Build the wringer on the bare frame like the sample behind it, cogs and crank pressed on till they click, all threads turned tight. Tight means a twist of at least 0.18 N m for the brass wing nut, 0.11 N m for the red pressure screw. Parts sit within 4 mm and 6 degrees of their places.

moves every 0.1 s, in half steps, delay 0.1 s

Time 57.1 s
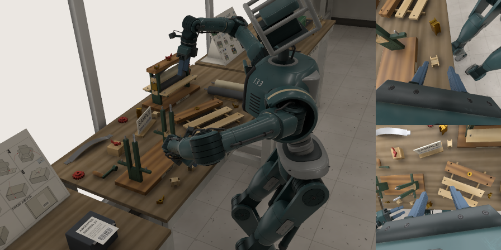C531 R487676648477597501536508593056e552643697 L492734562527573563579521442048e504657468

L502520531495460464500e494532511
L502516521497470475500e496528507
L501510515499480484500e500518502
L500506508500488490500e500510502
Le500502500
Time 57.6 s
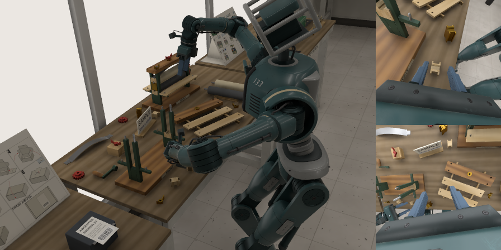C531 R487676648477597501536508593056e552643697 L493738568527568568593500464048e503663470

L500502500
L500500500500500500500
L500500500
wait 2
L497516504
L494532507
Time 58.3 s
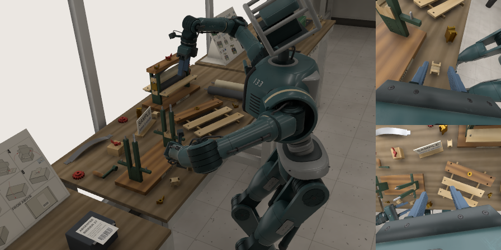C531 R487676648477597501536508593056e552643697 L492738568527568568593499465048e503664471

L495536505
L498532502498500500500
L500522500
L500512500500500500460
L500506500500500500460
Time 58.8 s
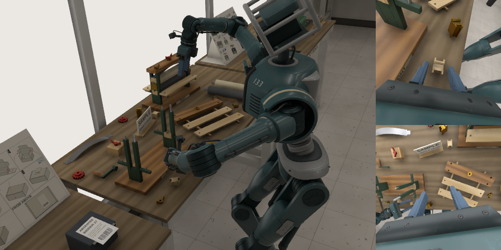C531 R487676648477597501536508593056e552643697 L492746569527568568593498464048e502669473

L500502500500500500460
L500500500500500500464
hold
hold
L500496500
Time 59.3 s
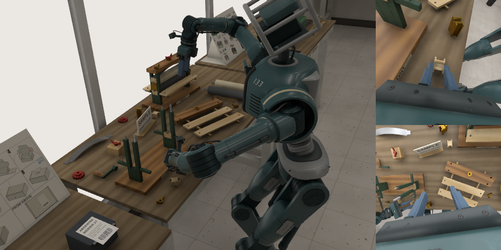C531 R487676648477597501536508593056e552643697 L492747569527568568593498464025e502669473

L500482500
L500468500
L500464500
L500468500
L500480500
